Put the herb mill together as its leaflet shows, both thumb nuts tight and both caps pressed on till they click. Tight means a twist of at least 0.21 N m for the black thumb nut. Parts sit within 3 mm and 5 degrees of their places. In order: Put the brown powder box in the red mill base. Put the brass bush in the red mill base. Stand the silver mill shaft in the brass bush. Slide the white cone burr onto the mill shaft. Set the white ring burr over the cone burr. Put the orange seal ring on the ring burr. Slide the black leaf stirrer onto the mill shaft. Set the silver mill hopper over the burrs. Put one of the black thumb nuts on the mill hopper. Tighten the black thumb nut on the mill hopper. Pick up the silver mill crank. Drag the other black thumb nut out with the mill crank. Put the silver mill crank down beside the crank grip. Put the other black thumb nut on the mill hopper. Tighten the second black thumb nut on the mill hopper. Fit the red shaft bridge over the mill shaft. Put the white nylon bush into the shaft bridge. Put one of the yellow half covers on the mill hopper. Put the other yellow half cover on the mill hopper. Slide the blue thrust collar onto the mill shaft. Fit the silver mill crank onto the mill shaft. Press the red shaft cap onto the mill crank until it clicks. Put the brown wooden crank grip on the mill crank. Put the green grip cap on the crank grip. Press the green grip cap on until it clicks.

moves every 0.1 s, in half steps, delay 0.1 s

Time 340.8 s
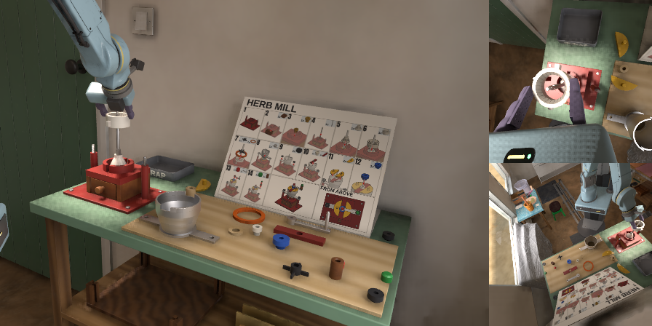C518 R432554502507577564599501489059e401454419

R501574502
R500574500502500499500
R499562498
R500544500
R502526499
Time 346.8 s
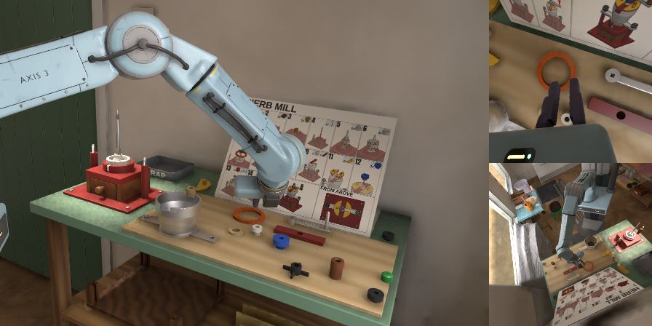C518 R520592468495577564600501507016e460507416

hold
R500500500
hold
R500502503
R499506513
R498512524
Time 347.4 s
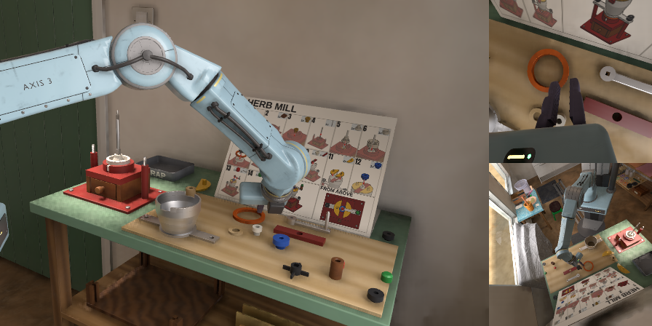C518 R523596467496577564600500506016e461510416

R497518534
R497522537
R496522525
R496516508
R497508500
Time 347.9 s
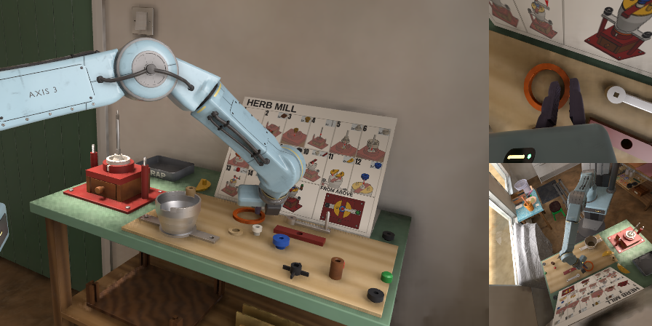C518 R522600475495577564600500507016e461515420

hold
R500500500
R500500500500500500484
hold
hold
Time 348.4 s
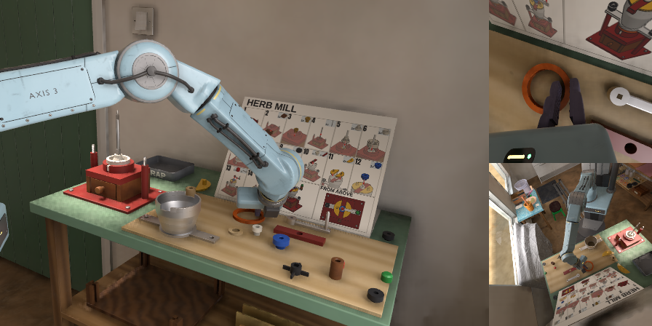C518 R522602475496577564600500506010e461515420

hold
hold
hold
R500482500
R496464501500498500500
R477446506500494500500
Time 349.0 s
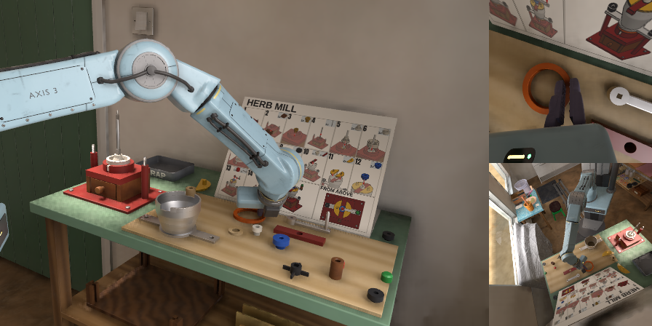C518 R522600475496577564600500506008e460514420

R458436513500490500500
R438432520500484500500
R428434523500482500500
R423438523500482500500
R417438525501480502500
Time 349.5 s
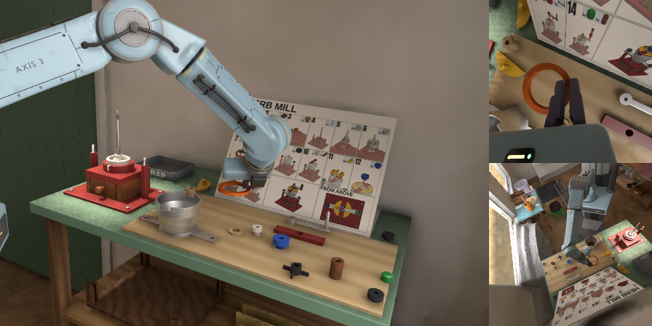C518 R509583479489577563599500517008e453497421

R417440525500480503500
R417442525498480501500
R416444527500478500500
R416446527500478500500
R417448525498480501500
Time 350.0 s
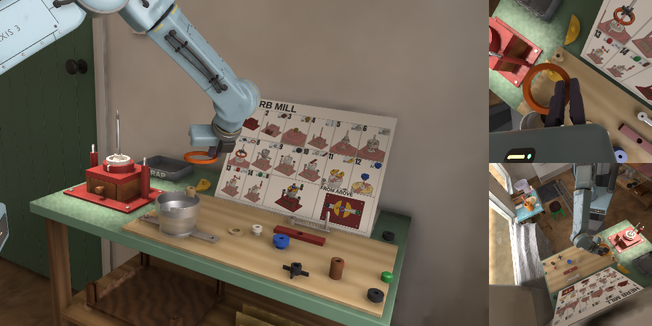C518 R487567485477576560594500535008e440481422

R413448526498478501500
R413452526501478502500e449462508
R413454526501478502500e450466506
R409456528500478500500
R413458526500478500500
